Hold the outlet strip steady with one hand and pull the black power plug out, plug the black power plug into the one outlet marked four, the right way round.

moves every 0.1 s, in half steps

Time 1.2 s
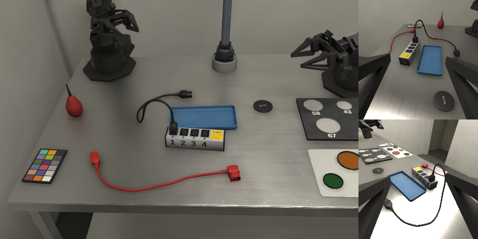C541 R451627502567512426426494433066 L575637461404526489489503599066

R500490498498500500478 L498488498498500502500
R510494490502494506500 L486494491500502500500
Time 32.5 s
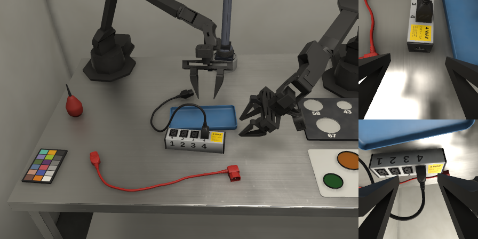C541 R509665456493584445596492475046 L536670429438577513515496599066

R502462500
L506462496
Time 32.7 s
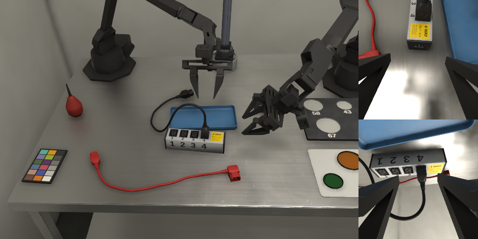C541 R509665456493584446596492475046 L537669429438577513515495599066

hold
hold
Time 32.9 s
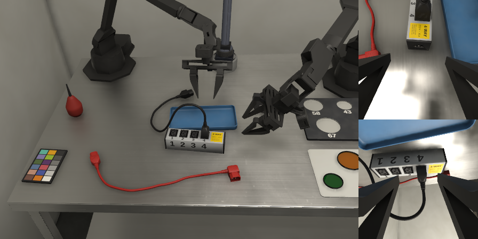C541 R509665456493584446596492474046 L537669429438577513515495599066

hold
hold
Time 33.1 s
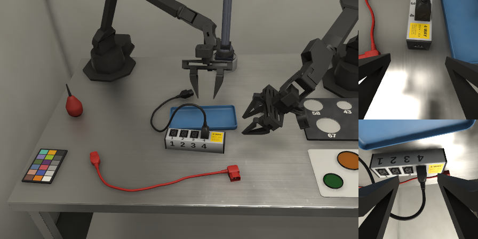C541 R509665456493584446596492474046 L537669429438577513515495599066

hold
hold
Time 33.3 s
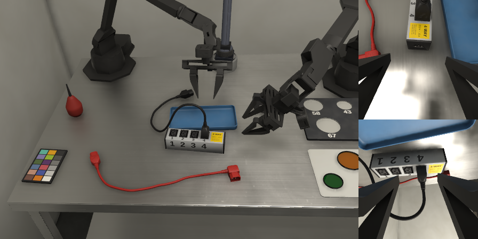C541 R509665456493584446596492474046 L537669429438577513515495599066

hold
hold
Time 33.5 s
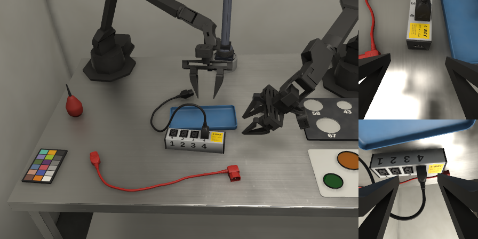C541 R509665456493584446596492474046 L537669429438577513515495599066

done
